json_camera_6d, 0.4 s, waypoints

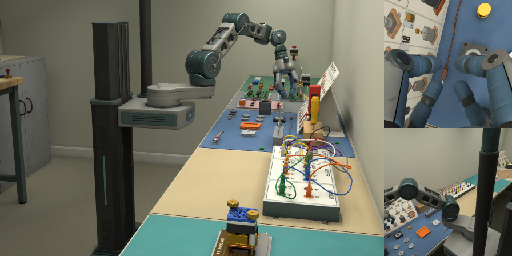R 445 -163 2267, 15 98 -9, -68 17 71, 30, tips 0 -25 157, 25 0 158, 0 25 158, -24 0 158. Base. Camera 525, 1 -97 -24
{"arm": {"position": [0.445, -0.163, 2.267], "rotation": [-0.715, 0.043, -0.698, -0.683, 0.171, 0.710], "gripper": 0.030, "thumb": [0.000, -0.025, 0.157], "index": [0.025, 0.000, 0.158], "middle": [0.000, 0.025, 0.158], "ring": [-0.024, 0.000, 0.158]}, "base": [0.000, 0.000, 0.000]}

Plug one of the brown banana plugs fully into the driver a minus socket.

{"arm": {"position": [0.465, -0.107, 2.321], "rotation": [-0.840, 0.257, -0.478, -0.527, -0.171, 0.833], "gripper": 0.031, "thumb": [0.000, -0.025, 0.157], "index": [0.025, 0.000, 0.157], "middle": [0.000, 0.025, 0.158], "ring": [-0.024, 0.000, 0.158]}, "base": [0.000, 0.000, 0.000]}
